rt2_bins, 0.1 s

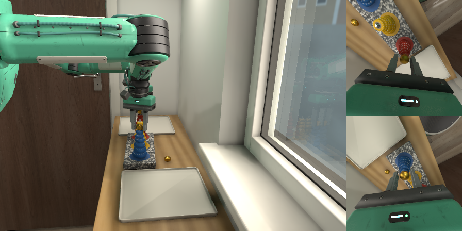R 537 66 149, 0 1 -100, -82 57 1, 35. L 588 261 152, 0 0 -100, -48 88 0, 34. Base. Camera 304 -922 516, 33 89 -30, 94 -34 2

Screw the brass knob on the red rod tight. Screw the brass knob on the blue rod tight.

0 128 128 128 128 128 88 216 128 128 127 128 127 88 207 128 128 128
